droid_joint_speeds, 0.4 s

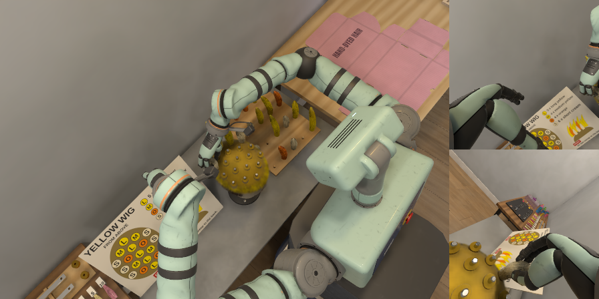R joints 102 32 -59 90 120 -77 17, 461 114 331, 0 5 -100, 9 99 5, 13, tips 13 27 104, 20 52 105, 5 54 105. L joints 131 92 -66 108 146 -124 92, 419 275 539, 0 0 -100, -100 0 0, 81, tips 13 10 103, 18 -89 104, 3 -90 105. Torso joints 189. Base. Camera 93 340 1302, 34 -26 -91, -78 -61 -12

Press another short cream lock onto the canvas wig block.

[0.03, 0.01, 0.01, 0.01, 0.02, -0.02, 0.03, 1.00, 0.000, 0.000, 0.000, 0.000, 0.000, 0.000, 0.000, 0.000, 0.000, 0.01, 0.01, 0.00, 0.02, 0.01, -0.01, 0.02, 0.00, 0.000, 0.000, 0.000, 0.000, 0.000, 0.000, 0.000, 0.000, 0.000, 0.002, 0.000, 0.000, 0.000]
